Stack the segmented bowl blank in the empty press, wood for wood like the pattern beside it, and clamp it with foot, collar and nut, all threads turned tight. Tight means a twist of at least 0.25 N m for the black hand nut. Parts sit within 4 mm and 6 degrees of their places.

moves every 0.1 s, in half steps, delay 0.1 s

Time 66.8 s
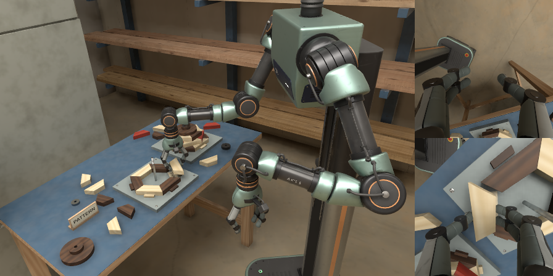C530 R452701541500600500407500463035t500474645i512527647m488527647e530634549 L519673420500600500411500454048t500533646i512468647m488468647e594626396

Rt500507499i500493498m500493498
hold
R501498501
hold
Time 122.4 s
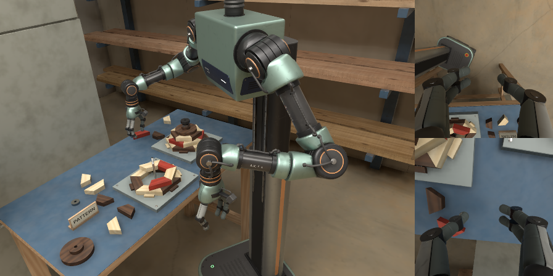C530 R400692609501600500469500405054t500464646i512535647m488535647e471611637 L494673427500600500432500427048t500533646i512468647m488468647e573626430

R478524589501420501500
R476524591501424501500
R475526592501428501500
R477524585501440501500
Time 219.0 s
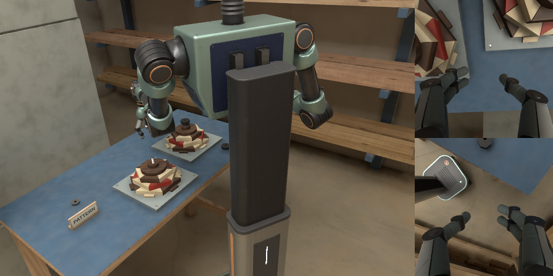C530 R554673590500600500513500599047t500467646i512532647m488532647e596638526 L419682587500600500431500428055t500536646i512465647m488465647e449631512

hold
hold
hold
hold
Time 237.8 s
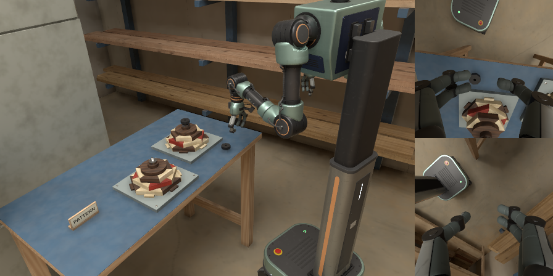C530 R630672666499600500488500599047t500467646i512532647m488532647e685638614 L524680579499600501446501416041t500530629i512472631m488472631e570643517

hold
hold
hold
hold
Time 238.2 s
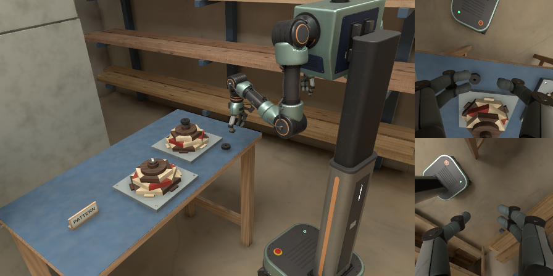C530 R630673666499600500489500599047t500467646i512532647m488532647e686638614 L525680580499600501446500416041t500530629i512472631m488472631e570643517

hold
Lt500503504i500496504m500496504
Lt500513512i500484513m500484513
Lt500532517i500468516m500468516
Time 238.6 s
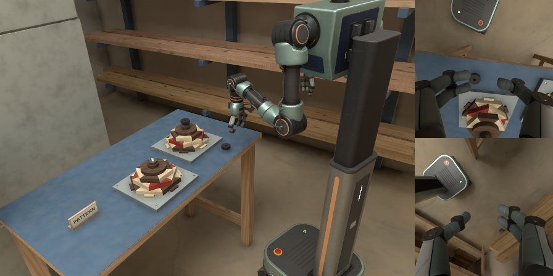C530 R630673666499600500488500599047t500467646i512532647m488532647e686638614 L525680580499600501446501416045t500531632i512469633m488469633e570643517

Lt500539512i500465512m500465512
Lt500529505i500471504m500471504
Lt500516499
Lt500507499m500493499
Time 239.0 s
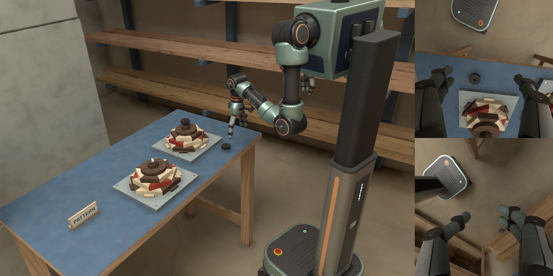C530 R630673666499600500488500599047t500467646i512532647m488532647e686638614 L525680580499600501446500416124t500571647i512430647m488430648e570643517

Lt500503499
Lt500498500i500502500m500502500
L500500500t500488500i500511500m500511500
L499502501500498500500m500511500
L497504505500494500500t500490499i500510499m500510499
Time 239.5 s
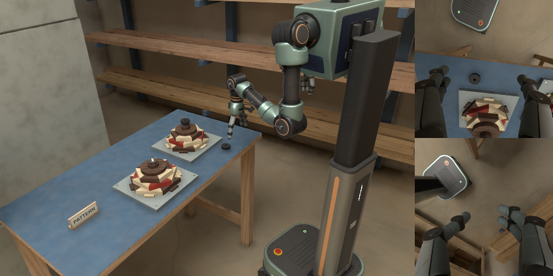C530 R630673666499600500488500599047t500467646i512532647m488532647e686638614 L525680580499600501447500415113t500565646i512436648m488436647e570643517

L494508508500490500500t500493499i500509499m500510499
L492512512500488500500t500494499i500510499m500510499
L491514514500484500500t500494500i500511500m500511500
L489516515500478500500t500494500i500512500m500512500
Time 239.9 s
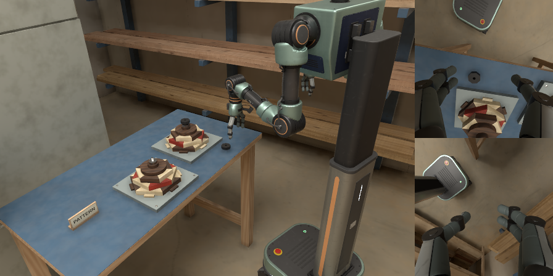C530 R630673666499600500488500599047t500467646i512532647m488532647e686638614 L523683583499600501455500411093t500557645i512447646m488447646e569643520

L488520516500472500500t500493500i500513500m500513500
L486522518500466500500t500492500i500512500m500512500
L486522518500464500500t500492500i500505500m500505500
L486524520500462500500t500492500i500504500m500504500
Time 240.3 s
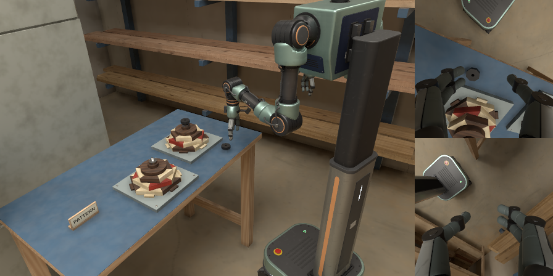C530 R630673666499600500488500599047t500467646i512532647m488532647e686638614 L520688587500600500478500402071t500549646i512460647m488460647e567643525

L486524520500462500500t500491500
L485522519500462500500t500502500
L488520516500464500500t500498500i500505500m500505500
L488520516503468500500t500496500i500501500m500501500
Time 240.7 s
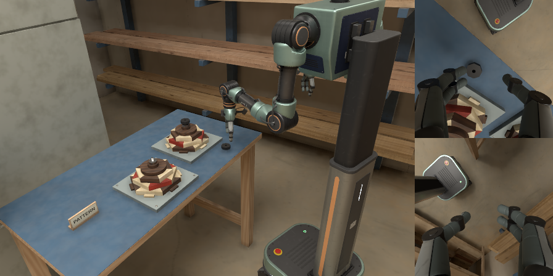C530 R630673666499600500488500599047t500467646i512532647m488532647e686638614 L517693592500600499507499400065t500545646i512462647m488463647e564643529

L489518515503472500500i500502500m500502500
L491516514500476500500t500499500i500499500m500499500
L491516514500478500500t500498500
L492514512500482500500
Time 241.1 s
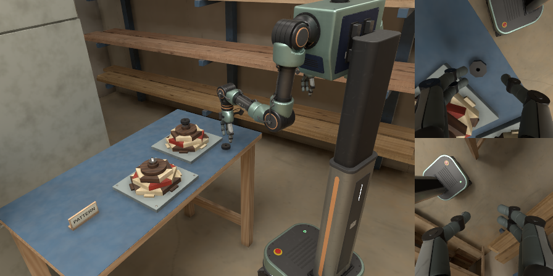C530 R630673666499600500488500599047t500467646i512532647m488532647e686638614 L514698596500600500527500404060t500540646i512463647m488464647e562643532

L492512509500486500500m500499500
L495510507500490500500
L497510505501492501500
L497506503
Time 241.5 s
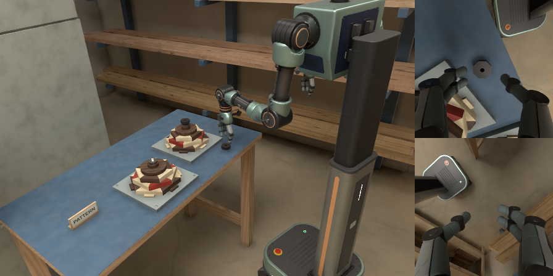C530 R630673666499600500488500599047t500467646i512532647m488532647e686638614 L513701598500600500535500406059t500539646i512463647m488463646e561643534

L499502501500498500500
hold
hold
hold
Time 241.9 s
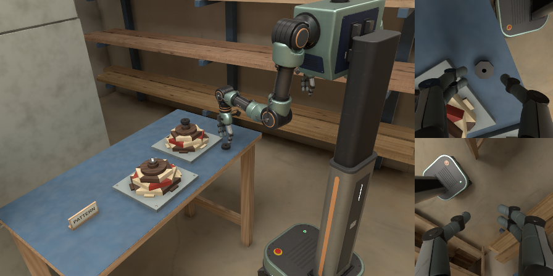C530 R630673666499600500488500599047t500467646i512532647m488532647e686638614 L512701598500600500536500407059t500539646i512463647m488463646e560643535

L500512497501500499500
L499528496
L496540496
L496544496t500496500i500504500m500504500
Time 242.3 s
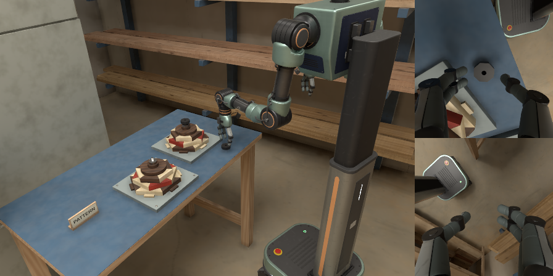C530 R630673666499600500488500599047t500467646i512532647m488532647e686638614 L512707598501600500536500407059t500539646i512463647m488463646e560643535

L497536497t500492500i500507500m500507500
L500520497t500496500i500503500m500503500
L501508499t500497500i500503500m500502500
Lt500495500i500505500m500505500
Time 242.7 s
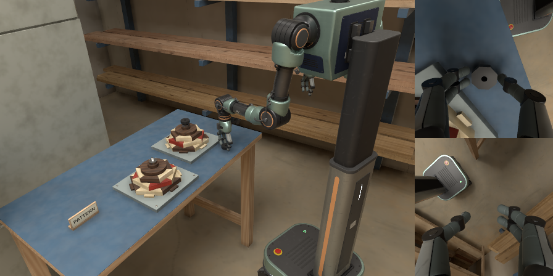C530 R630673666499600500488500599047t500467646i512532647m488532647e686638614 L512712598501600500536500407049t500533646i512467647m488467647e559643535

hold
Lt500495500i500505500m500505500
Lt500497499i500502500m500501500
Lt500493498i500505499m500504499
